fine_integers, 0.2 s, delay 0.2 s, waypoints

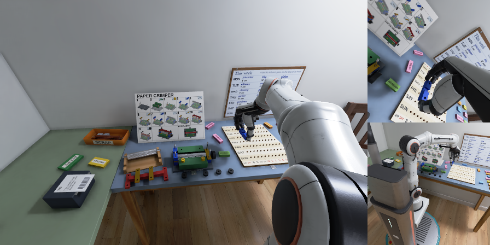R 563 -217 157, 0 -18 -98, 100 1 0, 66, tips 22 21 177, 34 108 178, 9 109 178, -14 60 80, -31 60 72. Base. Camera 30 146 577, 84 -9 -54, -11 -99 0
56311,-21721,15728,21171,21370,-1846,6645,2156,2051,17697,3367,10785,17819,853,10868,17817,-1397,6025,7969,-3122,5959,7214,0,0,0

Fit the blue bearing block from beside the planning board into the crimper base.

55719,-16512,15770,20349,22167,-1692,5193,2267,3649,17450,3269,9971,17721,856,10038,17590,-1416,6055,7952,-3070,5959,7198,18,46,1
